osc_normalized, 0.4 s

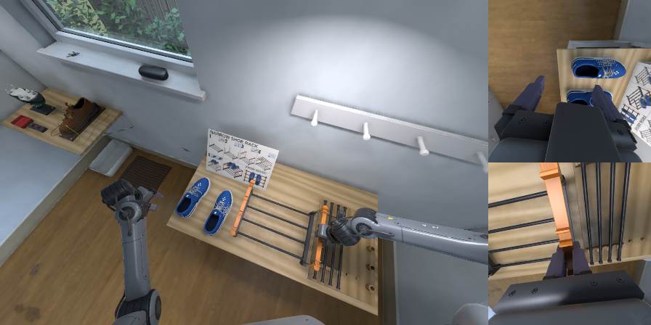R 220 -361 970, 0 1 -100, -46 -89 -1, 17. L 420 380 1069, 0 0 -100, 78 -62 0, 94. Base. Camera 223 -7 1791, 45 -5 -89, -12 -99 0

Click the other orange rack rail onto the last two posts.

[-0.001, 0.003, 0.028, 0.000, 0.000, 0.000, 0.36, 0.000, 0.000, 0.000, 0.000, 0.000, 0.000, -1.00, 0.000, 0.000, 0.000]
